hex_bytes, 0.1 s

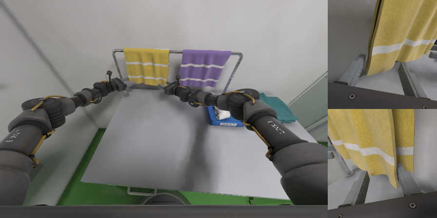R -6 455 673, -66 14 74, 75 0 67, 50. L -236 441 690, 72 14 68, 68 0 -73, 62. Base. Head 0 47. Camera 1405, 0 73 68, 100 0 0

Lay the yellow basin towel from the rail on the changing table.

8008008008008008008BE8008008008008008008C6800800800800800
